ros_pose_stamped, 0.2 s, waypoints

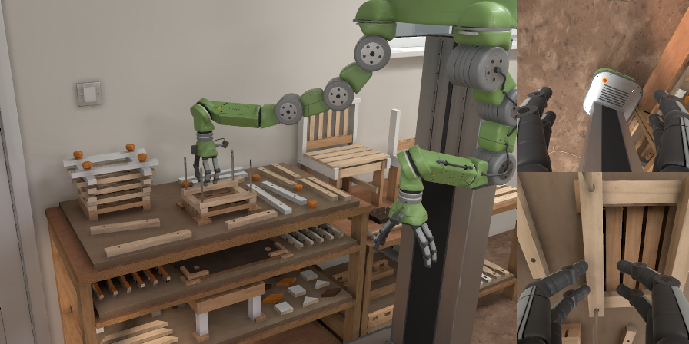R 505 -562 122, -1 4 -100, -1 100 4, 36, tips 19 -26 146, 18 26 146, -18 26 147, -18 -26 147. L 265 189 110, 0 0 -100, 34 -94 0, 126, tips 18 74 147, 18 -74 147, -18 -74 147, -18 74 147. Base. Camera 1238 1080 770, -47 -82 -33, -87 50 1
right_pose: {position: {x: 0.5045, y: -0.5616, z: 0.1216}, orientation: {x: 0.006, y: -1.000, z: -0.019, w: 0.004}}
right_gripper: {position: 0.0362}
right_thumb: {thumb_x: 0.0185, thumb_y: -0.0261, thumb_z: 0.1463}
right_index: {index_x: 0.0184, index_y: 0.0261, index_z: 0.1464}
right_middle: {middle_x: -0.0184, middle_y: 0.0263, middle_z: 0.1467}
right_ring: {ring_x: -0.0184, ring_y: -0.0261, ring_z: 0.1467}
left_pose: {position: {x: 0.2651, y: 0.1894, z: 0.1103}, orientation: {x: -0.985, y: -0.175, z: 0.000, w: 0.001}}
left_gripper: {position: 0.1261}
left_thumb: {thumb_x: 0.0184, thumb_y: 0.0740, thumb_z: 0.1466}
left_index: {index_x: 0.0184, index_y: -0.0741, index_z: 0.1465}
left_middle: {middle_x: -0.0184, middle_y: -0.0741, middle_z: 0.1465}
left_ring: {ring_x: -0.0184, ring_y: 0.0741, ring_z: 0.1465}
base: {forward: 0.0000, left: 0.0000, turn_left: 0.000}

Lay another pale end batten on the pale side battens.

right_pose: {position: {x: 0.5084, y: -0.5222, z: 0.1265}, orientation: {x: 0.006, y: -1.000, z: -0.023, w: 0.003}}
right_gripper: {position: 0.0363}
right_thumb: {thumb_x: 0.0185, thumb_y: -0.0254, thumb_z: 0.1462}
right_index: {index_x: 0.0184, index_y: 0.0254, index_z: 0.1463}
right_middle: {middle_x: -0.0184, middle_y: 0.0265, middle_z: 0.1466}
right_ring: {ring_x: -0.0184, ring_y: -0.0258, ring_z: 0.1466}
left_pose: {position: {x: 0.2653, y: 0.1896, z: 0.1102}, orientation: {x: -0.985, y: -0.172, z: 0.001, w: -0.001}}
base: {forward: 0.0003, left: 0.0001, turn_left: 0.000}
